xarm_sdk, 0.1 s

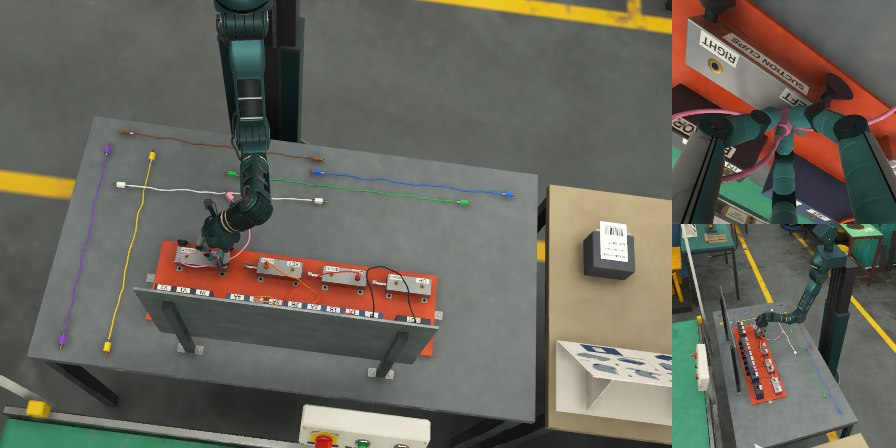R 525 -26 63, 28 -15 -95, -1 99 -16, 8, tips 0 -12 152, 11 6 151, -11 6 151. Base. Camera 1169 254 1927, -39 1 -92, -11 99 6
arm.set_servo_cartesian([524.9, -26.1, 63.4, -170.5, 15.9, -176.8])
arm.set_gripper_position(48)
arm.move_thumb(0.0, -11.9, 151.6)
arm.move_index(11.2, 6.5, 151.5)
arm.move_middle(-10.8, 6.3, 151.2)
base.move(0.0, 0.0, 0.0)

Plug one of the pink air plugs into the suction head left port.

arm.set_servo_cartesian([526.0, -26.7, 59.4, -170.4, 16.3, -176.8])
arm.set_gripper_position(5)
arm.move_thumb(0.0, 0.1, 145.1)
arm.move_index(-4.3, -2.5, 141.5)
arm.move_middle(4.1, -2.7, 141.7)
base.move(-0.1, 0.0, 0.0)
